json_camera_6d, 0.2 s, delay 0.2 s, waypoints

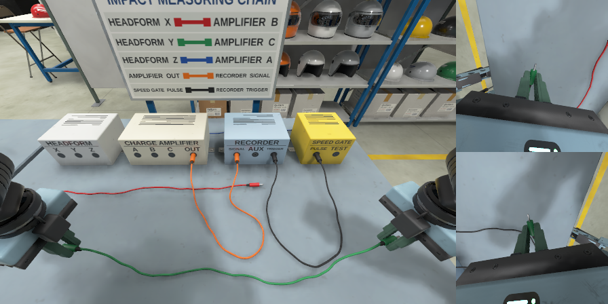R 328 179 375, 0 72 69, 30 66 -69, 11. L -317 189 368, 0 72 69, 13 -69 72, 11. Base. Head 0 44. Camera 468, 0 -73 -69
{"right": {"position": [0.328, 0.179, 0.375], "rotation": [0.954, -0.206, 0.219, 0.301, 0.664, -0.685], "gripper": 0.011}, "left": {"position": [-0.317, 0.189, 0.368], "rotation": [-0.992, -0.089, 0.094, 0.130, -0.685, 0.716], "gripper": 0.011}, "base": [0.000, 0.000, 0.000], "head": [0.000, 0.759]}

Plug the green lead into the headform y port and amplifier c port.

{"right": {"position": [0.296, 0.136, 0.373], "rotation": [0.856, -0.356, 0.375, 0.517, 0.597, -0.614], "gripper": 0.000}, "left": {"position": [-0.286, 0.141, 0.370], "rotation": [-0.918, -0.274, 0.287, 0.397, -0.634, 0.664], "gripper": 0.000}, "base": [0.000, 0.001, 0.000], "head": [-0.006, 0.761]}
